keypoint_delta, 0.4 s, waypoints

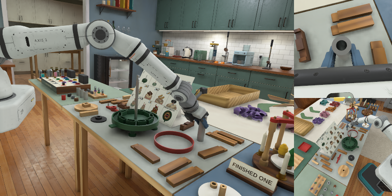R 281 344 863, 57 74 35, 52 0 -85, 31. Base. Camera 428, 2 26 96, 100 -7 0

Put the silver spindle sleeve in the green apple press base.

R469402507476506505477506532
